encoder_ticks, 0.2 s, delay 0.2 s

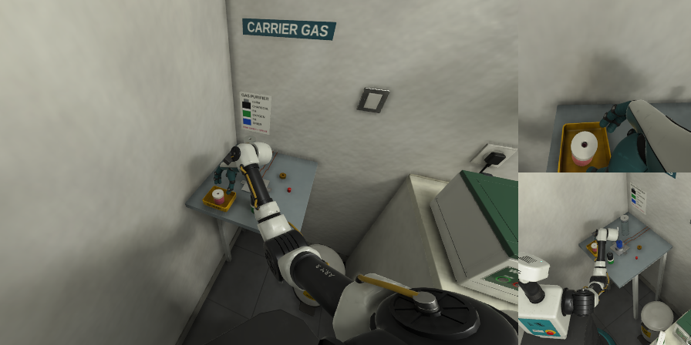R joints 40 2 80 30 -85 -2, 616 -136 72, -11 39 -91, 96 27 -1, 59, tips 15 10 124, 24 84 125, 6 83 125, -10 40 66, -21 39 60. Torso joints 360. Base. Head -25 40. Camera 84 -39 618, 67 -32 -67, -42 -91 1
2498,2071,2958,2391,1081,2028,59,15,10,124,24,84,125,6,83,125,-10,40,66,-21,39,60,360,0,0,2048,1765,2507

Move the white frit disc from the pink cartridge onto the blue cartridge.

2471,2035,2961,2356,1105,2022,59,15,10,124,24,83,125,6,84,125,-10,41,66,-21,39,60,360,0,0,2048,1767,2507
